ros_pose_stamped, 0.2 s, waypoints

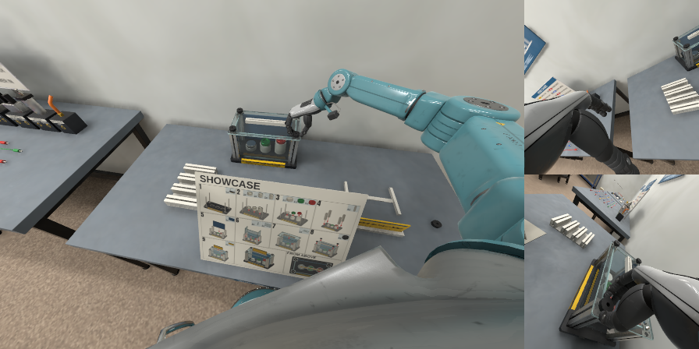R 587 -333 962, 0 -1 -100, 69 72 -1, 20, tips 14 30 124, 24 66 126, 6 64 125. L 423 377 1212, 0 0 -100, -100 0 0, 96, tips 15 12 123, 21 -106 124, 4 -106 125. Base. Head -20 52. Camera 128 -26 1389, 58 -21 -79, -34 -94 0
right_pose: {position: {x: 0.5873, y: -0.3332, z: 0.9620}, orientation: {x: 0.374, y: 0.928, z: -0.008, w: 0.001}}
right_gripper: {position: 0.0201}
right_thumb: {thumb_x: 0.0144, thumb_y: 0.0301, thumb_z: 0.1237}
right_index: {index_x: 0.0244, index_y: 0.0659, index_z: 0.1255}
right_middle: {middle_x: 0.0064, middle_y: 0.0644, middle_z: 0.1251}
left_pose: {position: {x: 0.4234, y: 0.3774, z: 1.2125}, orientation: {x: 0.707, y: -0.707, z: 0.000, w: 0.002}}
left_gripper: {position: 0.0960}
left_thumb: {thumb_x: 0.0152, thumb_y: 0.0120, thumb_z: 0.1231}
left_index: {index_x: 0.0212, index_y: -0.1057, index_z: 0.1242}
left_middle: {middle_x: 0.0041, middle_y: -0.1062, middle_z: 0.1253}
base: {forward: 0.0000, left: 0.0000, turn_left: 0.000}
head: {pan: -0.347, tilt: 0.906}

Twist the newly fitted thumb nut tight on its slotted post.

right_pose: {position: {x: 0.5864, y: -0.3327, z: 0.9620}, orientation: {x: 0.533, y: 0.846, z: -0.003, w: -0.001}}
right_gripper: {position: 0.0045}
right_thumb: {thumb_x: 0.0174, thumb_y: 0.0461, thumb_z: 0.1197}
right_index: {index_x: 0.0223, index_y: 0.0557, index_z: 0.1227}
right_middle: {middle_x: 0.0054, middle_y: 0.0559, middle_z: 0.1216}
left_pose: {position: {x: 0.4234, y: 0.3773, z: 1.2126}, orientation: {x: 0.707, y: -0.707, z: 0.000, w: 0.001}}
base: {forward: 0.0001, left: -0.0001, turn_left: 0.000}
